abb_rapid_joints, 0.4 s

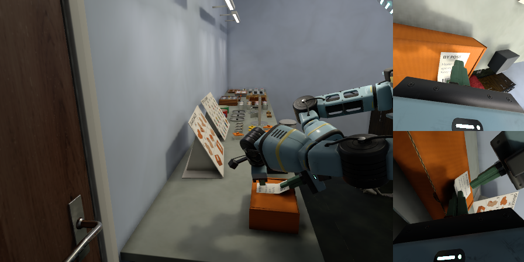R joints 96 23 -116 122 9 -99 28, 470 -95 91, 86 -9 -50, 50 -5 86, 0. L joints 94 -3 -82 47 100 -73 40, 547 -104 103, -18 -46 -87, -3 -88 47, 0. Torso joints 469. Base. Camera 647 817 552, 14 -95 -27, -99 -13 -4
T_ROB_R: MoveAbsJ [96.1,23.1,-116.4,122.3,8.7,-98.5,28.0], vmax, fine, tool0;
T_ROB_R: g_MoveTo 0.4;
T_ROB_L: MoveAbsJ [94.0,-2.9,-82.0,46.9,100.5,-73.4,40.1], vmax, fine, tool0;
T_ROB_L: g_MoveTo 0.0;
Set_torso [468.9];
Set_base [0.0,0.0,0.0];

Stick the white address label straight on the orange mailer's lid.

T_ROB_R: MoveAbsJ [96.9,23.7,-115.6,122.4,9.5,-98.0,27.2], vmax, fine, tool0;
T_ROB_R: g_MoveTo 19.4;
T_ROB_L: MoveAbsJ [92.3,-3.9,-82.0,44.7,99.8,-72.4,38.3], vmax, fine, tool0;
Set_base [0.1,0.0,0.0];
